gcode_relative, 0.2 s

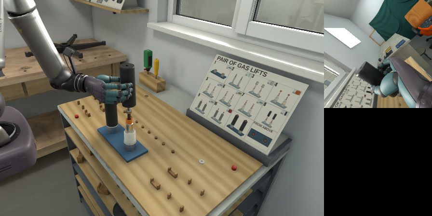R 454 -97 310, 94 -33 -3, -33 -94 1, 44, tips 14 16 124, 21 75 125, 4 76 125, -13 76 122, -28 72 109. Base. Camera 101 -680 629, 57 64 -52, 77 -64 5

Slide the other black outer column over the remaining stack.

G91 G1 X-0.7 Y0.2 Z-5.1 A0.4 B-0.5 C0.0 S29.2
